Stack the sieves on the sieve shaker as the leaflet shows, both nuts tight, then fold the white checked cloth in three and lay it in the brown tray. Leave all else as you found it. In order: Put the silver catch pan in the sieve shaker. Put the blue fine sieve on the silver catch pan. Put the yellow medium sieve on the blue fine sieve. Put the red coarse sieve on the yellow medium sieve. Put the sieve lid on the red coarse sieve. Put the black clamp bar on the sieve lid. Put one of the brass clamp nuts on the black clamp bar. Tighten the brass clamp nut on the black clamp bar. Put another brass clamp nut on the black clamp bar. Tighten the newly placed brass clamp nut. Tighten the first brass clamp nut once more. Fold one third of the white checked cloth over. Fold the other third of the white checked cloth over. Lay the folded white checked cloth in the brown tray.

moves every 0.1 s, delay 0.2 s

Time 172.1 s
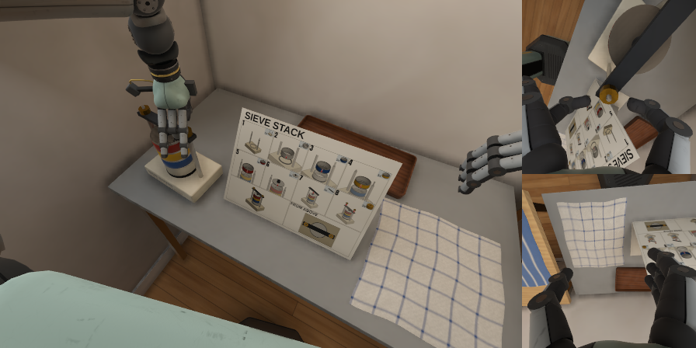C553 R598577300500600500411500546112t500435645i523564647m500564647r477564647e633502234 L456610371500600500503500600049t500534630i523398630m500468631r477399631e406521319

L499513498500503500500t500492500m500508500r500498498e503503503
L499509499t500490500m500510500
L500503499t500489500m500511500
Lt500489500m500510500
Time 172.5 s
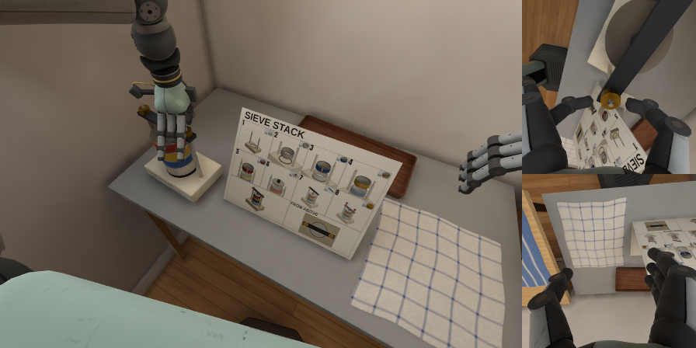C553 R598577300500600500411500546112t500435645i523564647m500564647r477564647e633502235 L456613371500600500514500599041t500531629i523398630m500472630r477400631e406521319

Lt500502500m500505500
Lt500501498i500499499m500505497
Lt500493494i500502502m500517490r500501500
Lt500484491i500505504m500525483r500503503
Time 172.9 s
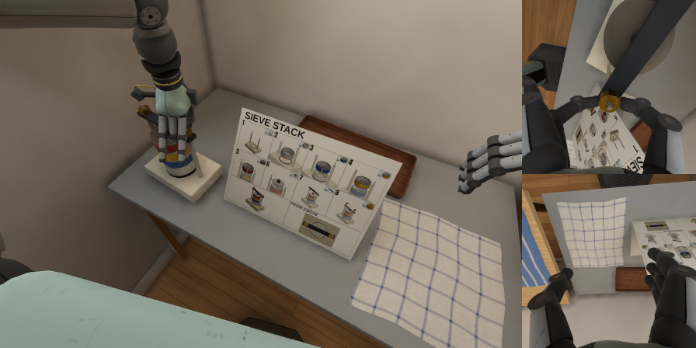C553 R598577300500600500411500546112t500435645i523564647m500564647r477564647e633502234 L456614371500600500514500599025t500523630i523398630m500480632r477400632e406521319

Lt500483490i500507506m500526482r500506504
Lt500480490i500507505m500528482r500505504
Li500506505r500506504
Lt500481490i500506505m500528481r500507504
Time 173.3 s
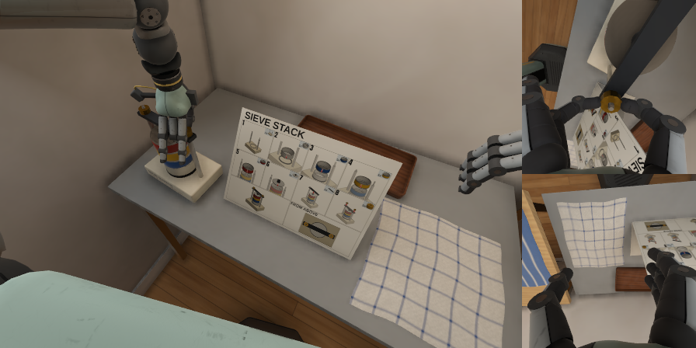C553 R598577300500600500411500546112t500435645i523564647m500564647r477564647e633502234 L456615370500600500514500599024t500524628i523403634m500483630r477405635e406521319

Li500507504r500505503
L499499499500501500500t500483490i500503502m500528481r500506503
L499499499500507500500m500527482r500507504
L499499499501513500500
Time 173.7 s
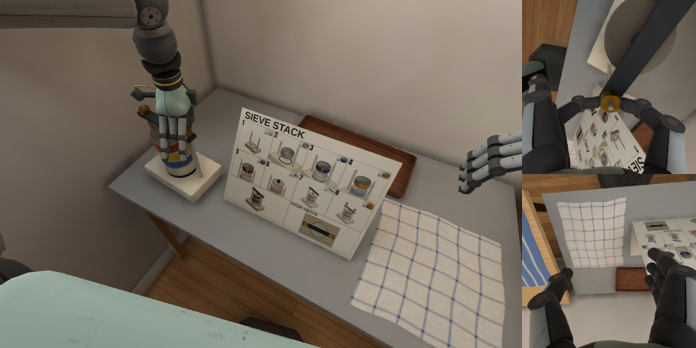C553 R598577300500600500411500546112t500435645i523564647m500564647r477564647e633502234 L456614371500600500514500599023t500523629i523411640m500482630r477412640e406521319

L499499499501515500500t500483491m500526483r500505503
L499499499500516500500t500484491
L500499499500517500500
L500499499501517500500t500484492m500525484
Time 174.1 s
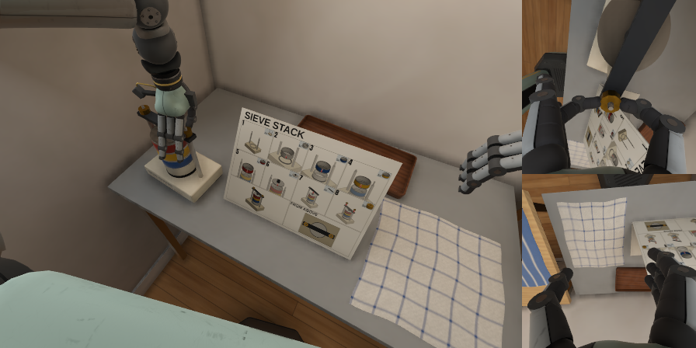C553 R598577300500600500411500546112t500435645i523564647m500564647r477564647e633502234 L456614371500600500527500596023t500523629i523414642m500483630r477418644e406521319

L500499499501516499500
L499499499500515499500
L499499499500510500500
hold
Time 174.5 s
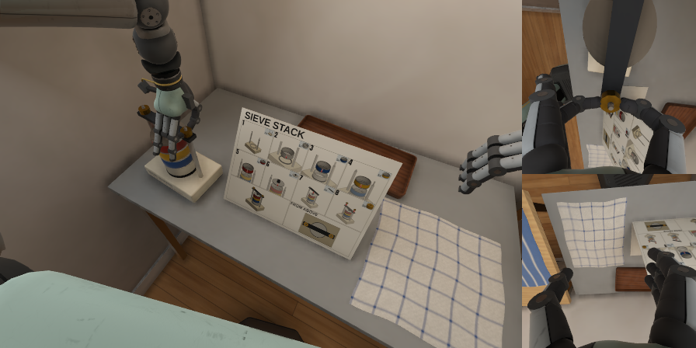C553 R598577300500600500411500546112t500435645i523564647m500564647r477564647e633502234 L456614371499600500549500587023t500523629i523414642m500483630r477420645e407520319

hold
L500499499501507500500
L500499499501513500500t500485492m500524485r500500499e504495500
L500499499501515500500
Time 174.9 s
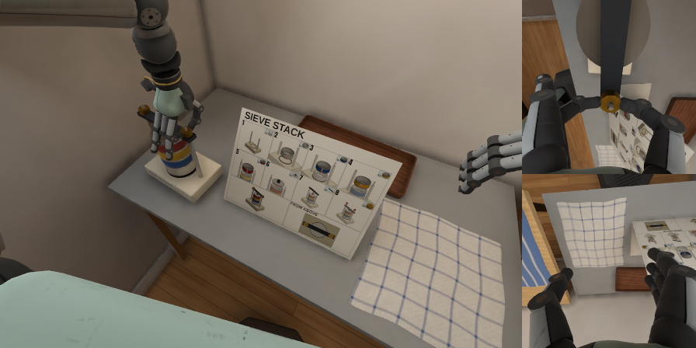C553 R598577300500600500411500546112t500435645i523564647m500564647r477564647e633502234 L456614371500600500558501581023t500523629i523414642m500483630r477420645e407520319

L500499499500514500500r500501500
L500499498500510500500
hold
hold
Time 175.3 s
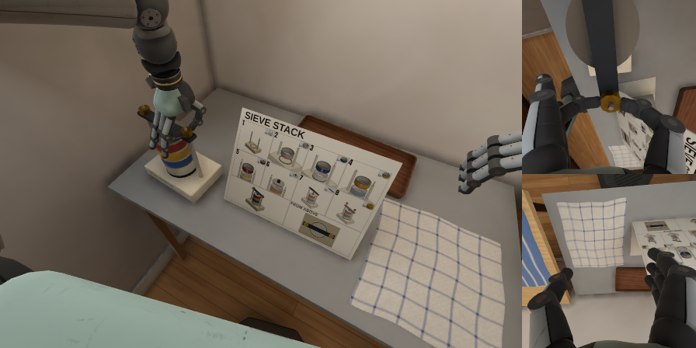C553 R598577300500600500411500546112t500435645i523564647m500564647r477564647e633502234 L456614371499600500572501569023t500523629i523414642m500482631r477421644e408518319

hold
Lt500492496i500499499m500514493
L500498499t500499500i500499500m500501500
Lt500501500m500500501
Li500499499m500499500
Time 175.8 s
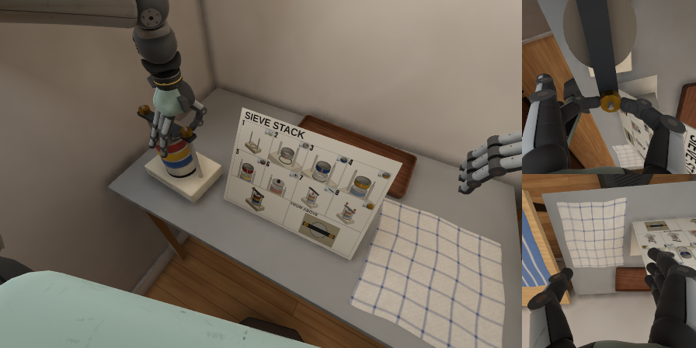C553 R598577300500600500411500546112t500435645i523564647m500564647r477564647e633502234 L456614371499600500574501568024t500524629i523415642m500482631r477422645e408518319

Lt500501499
Li500498499m500499499r500498499
Lt500505500m500495499r500497499
Lt500508500i500492494m500490499r500487493
Lt500510502i500489492m500488499r500484491
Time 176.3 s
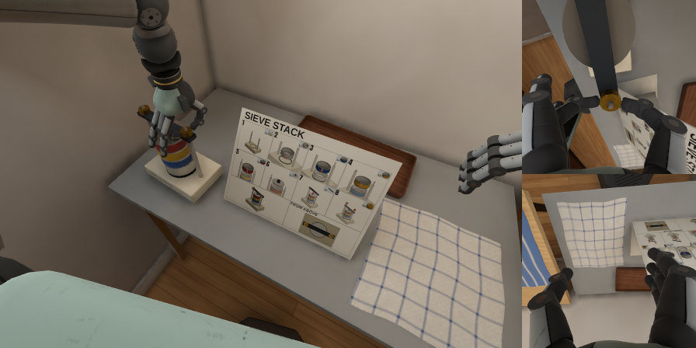C553 R598577300500600500411500546112t500435645i523564647m500564647r477564647e633502234 L456614371499600500574500567028t500526629i523414642m500480632r477422645e408518319

Lt500507502i500491493m500491500r500487491
L499497499t500503500r500489492
L498485499500499499500r500493494
L495474502500497499500t500499499i500496497r500492493
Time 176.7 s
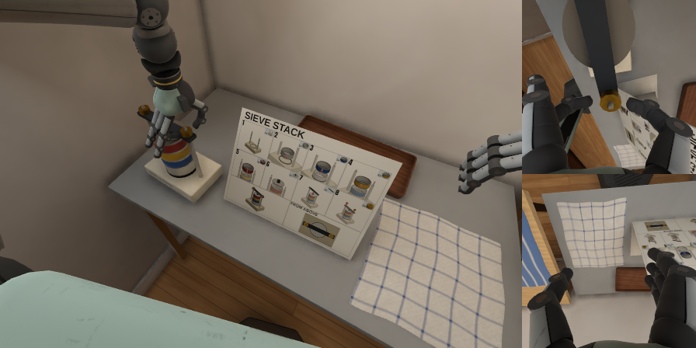C553 R598577300500600500411500546112t500435645i523564647m500564647r477564647e633502234 L456614371499600500575500567047t500534630i523405636m500469630r477405636e408518319

L486474508501491499500r500496496
L477480515500484500500i500496497r500496496
L468489520499479500500i500495496
L463496525500476500500r500498498
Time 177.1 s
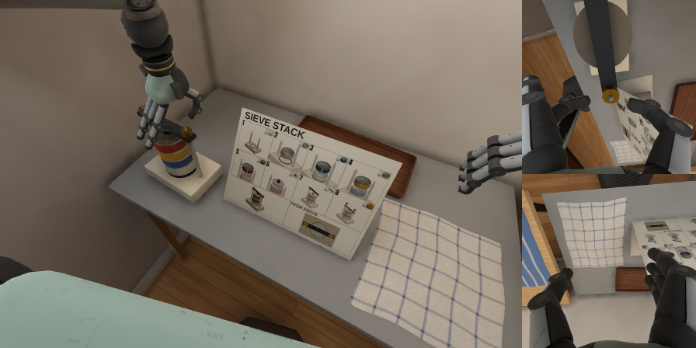C553 R598577300500600500411500546112t500435645i523564647m500564647r477564647e633502235 L453606373501600501570499571049t500534629i523402633m500467631r477400632e406515316

L461499526500474500500
L461498526500473500500e507504507
L463497524500475501500
L467497521500477501500r500497498
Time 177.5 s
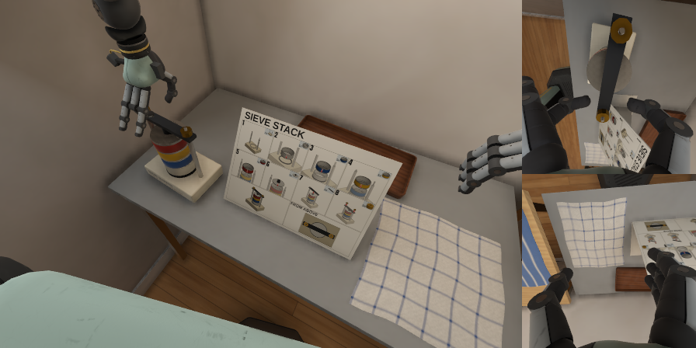C553 R599577300500600500411500546112t500435645i523564647m500564647r477564647e633502234 L438603383501600500541499591049t500534629i523398630m500467631r477402633e405518317

L475500516500483500500
L484502510501489500500r500496496
L492501505r500496497
L498499500
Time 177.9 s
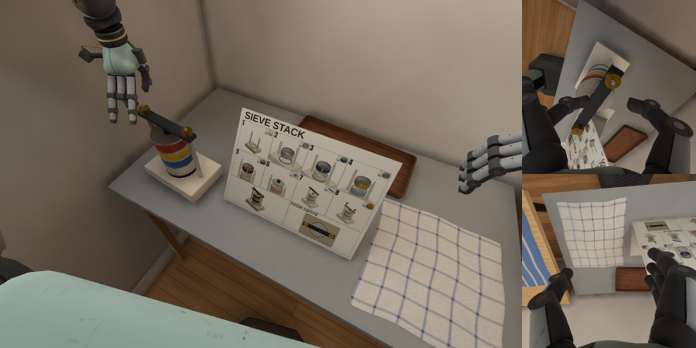C553 R598577300500600500411500546112t500435645i523564647m500564647r477564647e633502234 L424603393501600500509500600049t500534629i523397629m500467631r477401632e409520320

L501499498500500501500
L501499498
hold
L500500499500498500500m500501500
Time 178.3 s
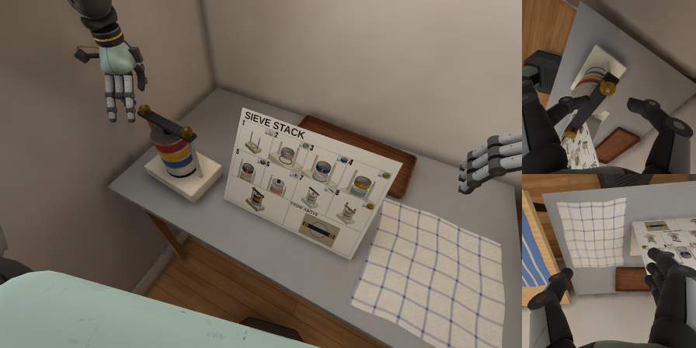C553 R599577300500600500411500546112t500435645i523564647m500564647r477564647e634502234 L422603394501600500504500600049t500534629i523397629m500467631r477398629e409520321

L500504498500489500500
L501508496500480500500
L501512496500479500500
L500515497500483500500t500499500m500502500
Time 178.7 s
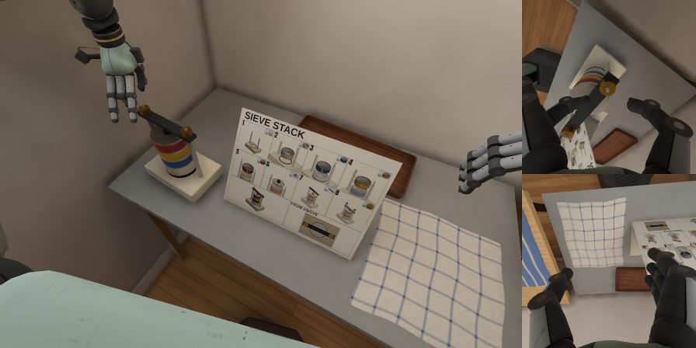C553 R598577300500600500411500546112t500435645i523564647m500564647r477564647e633502234 L422604394500600500497500600049t500534629i523397629m500468631r477398629e409521321

L500519498500491500500t500495500m500505500
L501520498t500492500m500508500
L500512499t500490500m500510500
L500503499t500489500m500511500
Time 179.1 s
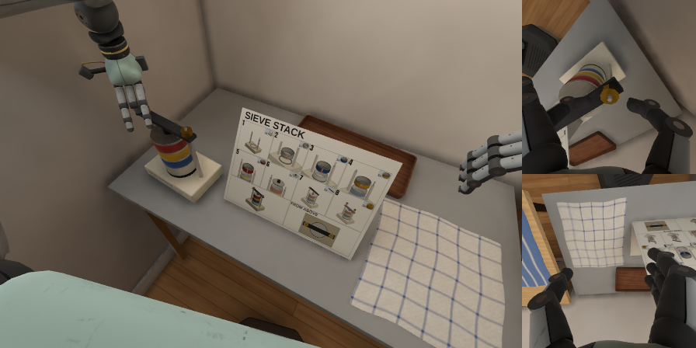C553 R599577300500600500411500546112t500435645i523564647m500564647r477564647e634502234 L422611393500600500473500596045t500533629i523397629m500470631r477398629e407526322

Lt500489500m500507500
Lm500505500
Lt500501498i500501501m500506497r500501501
Lt500494494i500504503m500518489r500505504
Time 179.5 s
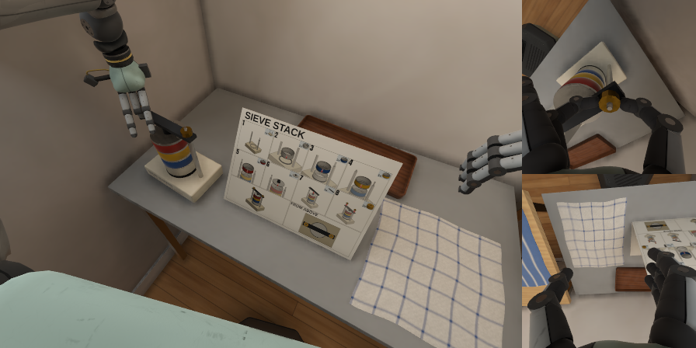C553 R599577300500600500411500546112t500435645i523564647m500564647r477564647e634502234 L422614393500600500473500596025t500523630i523397629m500480631r477398629e406527322

Lt500487490i500506505m500527481r500506505
Lt500484490i500506505m500527481r500506505
L500498499t500482490i500506505m500529481r500506505
Li500506505r500506505
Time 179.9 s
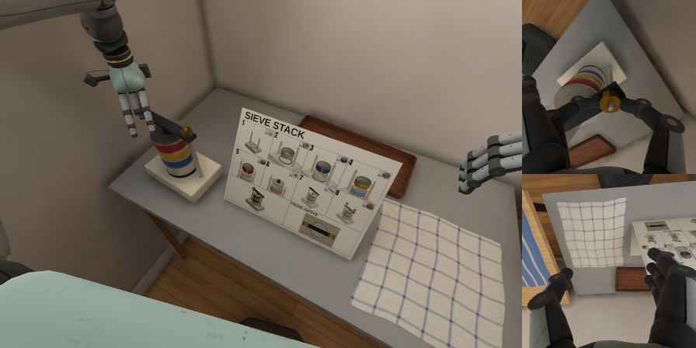C553 R598577300500600500411500546112t500435645i523564647m500564647r477564647e634502234 L422614393500600500473500596023t500523628i523401632m500482630r477401632e406527322

Lt500482490i500507505r500507505
Li500506504
L500499499500501500500t500483490m500528481
L500499499500507500500i500504502m500527482r500503502
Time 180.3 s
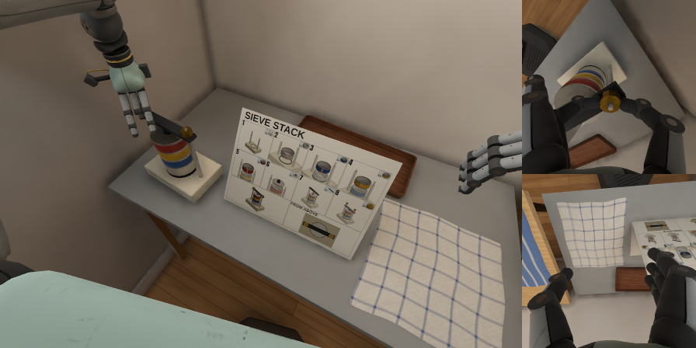C553 R599577300500600500411500546112t500435645i523564647m500564647r477564647e634502234 L422614393500600500473500596023t500523629i523408638m500482630r477408638e406527322

L500499499501512500500i500504502r500504502
L500498499501515500500t500484491i500504502m500526483
L499498499501517500500i500505503
L499498499501517501500i500505502r500503502
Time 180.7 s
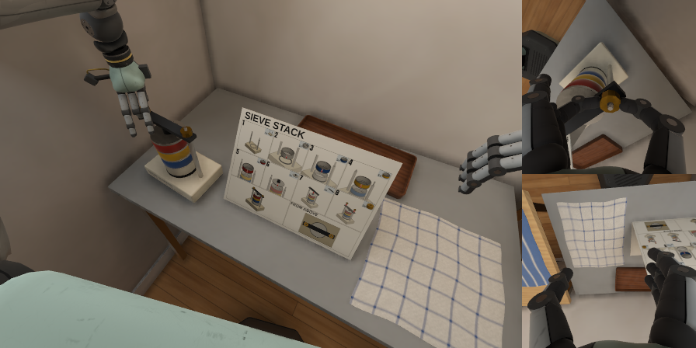C553 R598577300500600500411500546112t500435645i523564647m500564647r477564647e633502234 L422614393500600500483500598023t500523629i523414641m500482630r477413641e406527322

L500498499501516501500t500485492i500504502m500526484r500504502
L500498499500516500500
L499498499500516500500i500503501m500525484r500501500e505496501
L499499499501510500500r500502500
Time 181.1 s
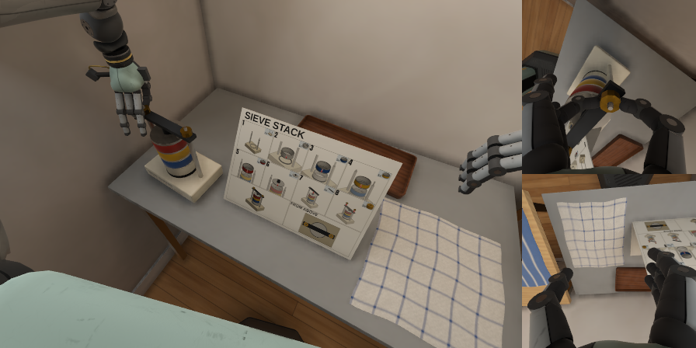C553 R598577300500600500411500546112t500435645i523564647m500564647r477564647e633502234 L422614393500600500507500600022t500522629i523420644m500482630r477417643e407526322

L499499499501504500500
Lr500503501
L499499499m500525484
L499499499500502500500t500486492
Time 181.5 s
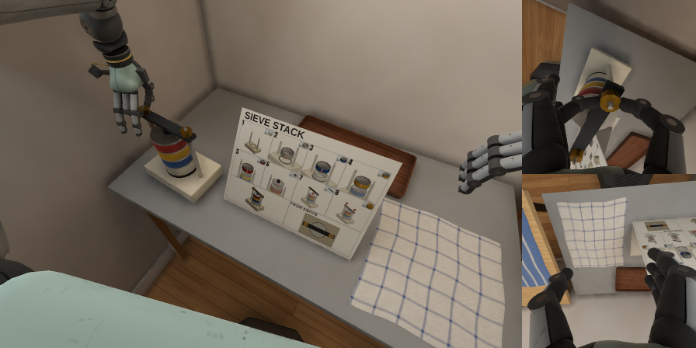C553 R598577300500600500411500546112t500435645i523564647m500564647r477564647e633502234 L422614393500600500521500598023t500523629i523423645m500482631r477421644e407525322

L499499499500507500500
L499499499501512500500e500503501
L499499499501514500500
L498499499501514500500
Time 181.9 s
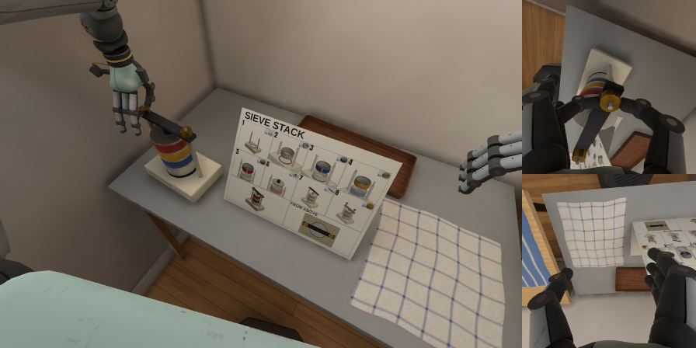C553 R598577300500600500411500546112t500435645i523564647m500564647r477564647e633502234 L422614393500600500527500596023t500523629i523423645m500482631r477422645e407525322

L498499499501510501500
hold
hold
L500499499500500500500
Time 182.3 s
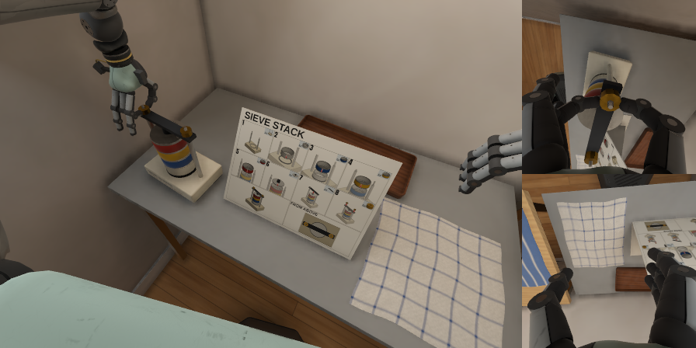C553 R598577300500600500411500546112t500435645i523564647m500564647r477564647e633502234 L422614393500600500540500592023t500523629i523423645m500482631r477422645e407525322

hold
hold
hold
hold
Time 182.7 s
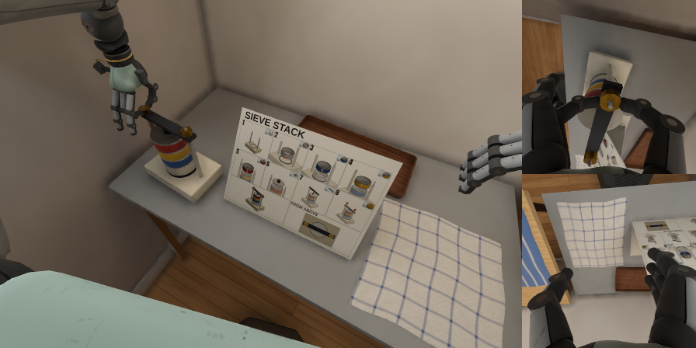C553 R598577300500600500411500546112t500435645i523564647m500564647r477564647e633502234 L423614393500600499539501592023t500523629i523423645m500482631r477422645e408525322

Lt500491496m500516491
L499498499t500498499m500503499
Lt500501500m500500501
L500498498m500499500
Lt500501500
Lt500501499m500499499
Lt500504499m500496499
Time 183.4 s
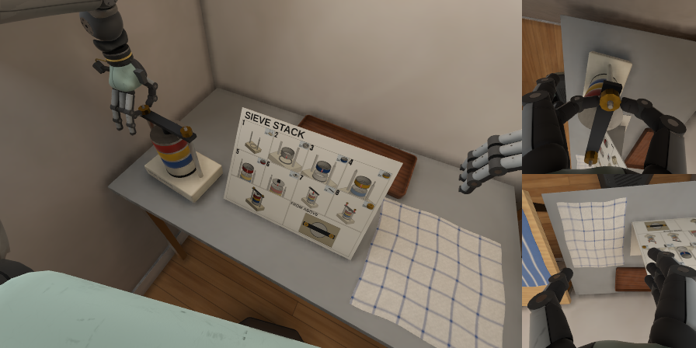C553 R599577300500600500411500546112t500435645i523564647m500564647r477564647e633502234 L422614393500600500540500592027t500525629i523423645m500480632r477422645e408525322

Lt500508501i500489494m500491499r500489494
Lt500510501i500483491m500489500r500483491
Lt500508502i500484490m500491500
Lt500504500i500487491r500488491
Rt500499500i500502499r500501500 Lt500501500i500490492r500492493
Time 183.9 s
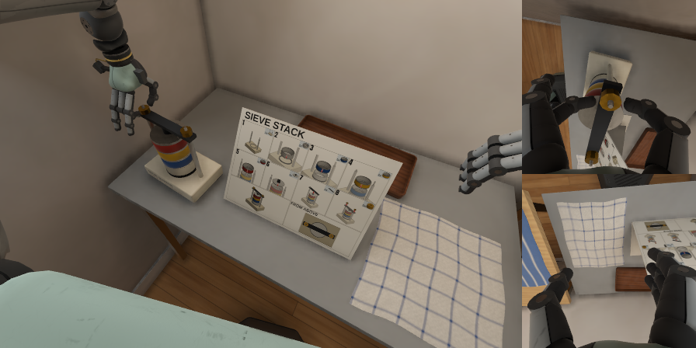C553 R598577300500600500411500546112t500435645i523564647m500564647r477564647e633502234 L423614393500600500540500591040t500531629i523414641m500473631r477413640e407525322

Rt500497500i500510498m500502500r500508498 Lr500493494
Rt500494500i500524492m500506500r500524493 Li500496497r500495496
Rt500492500i500527490m500508500r500528489 Li500498498
Rt500493500i500523488m500507500r500525488 Li500499499
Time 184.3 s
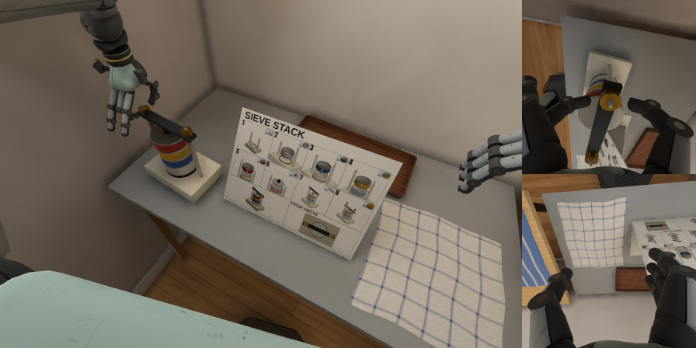C553 R599577300500600500411500546114t500434645i523567646m500565647r477566646e633502234 L423614393500600500540500591049t500535629i523400631m500468631r477400631e407525322

Rt500495500i500515490r500515490
Ri500510492r500509493
Rr500506495
Ri500504497
